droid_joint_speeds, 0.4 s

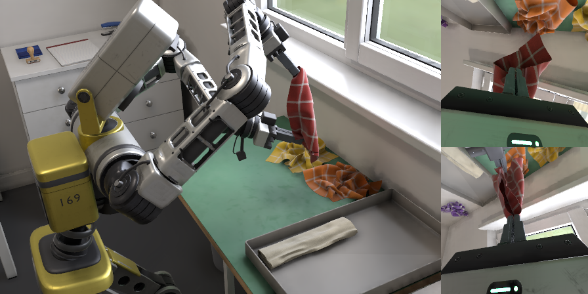R joints 129 9 -91 71 -94 102 -101, 523 -53 382, 57 -23 -79, 37 93 0, 2. L joints 108 16 -111 110 24 -59 102, 531 -70 189, 85 -40 -34, 42 91 0, 2. Torso joints 297. Base. Camera -143 -1078 875, 35 79 -50, 90 -43 -5

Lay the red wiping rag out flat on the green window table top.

[0.00, 0.01, 0.00, 0.01, 0.00, 0.00, 0.00, 1.00, 0.02, 0.04, -0.01, 0.04, -0.01, 0.02, 0.02, 1.00, -0.001, 0.000, 0.000, 0.000]
